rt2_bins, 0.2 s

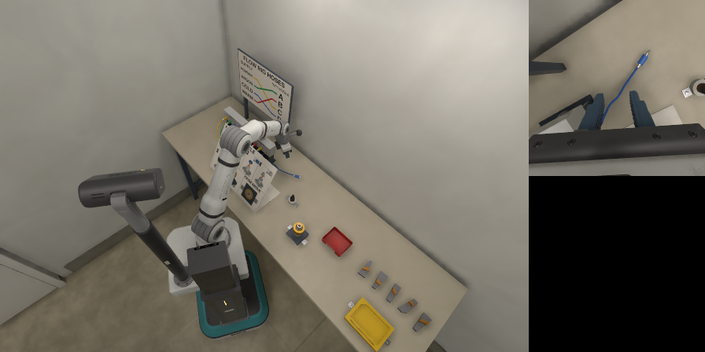R 427 -467 1020, 5 -22 -97, -100 -4 -4, 35. Base. Camera -489 -99 2195, 55 -15 -82, -25 -97 1

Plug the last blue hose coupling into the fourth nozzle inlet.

0 111 102 97 132 128 77 173 128 128 128
